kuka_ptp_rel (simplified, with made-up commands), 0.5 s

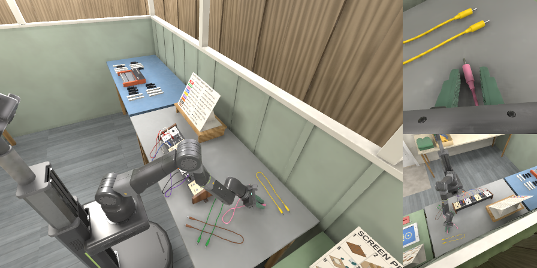R joints 26 64 76 -148 17 -24, 752 -317 15, 65 -49 -59, -60 -80 0, 26. Torso joints 461. Base. Camera 164 -660 1012, 37 66 -65, 88 -47 2

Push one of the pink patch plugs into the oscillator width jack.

PTP_REL {A1 -0.07, A2 0.01, A3 -0.04, A4 0.25, A5 0.00, A6 -0.21}
GRIP(0.2)
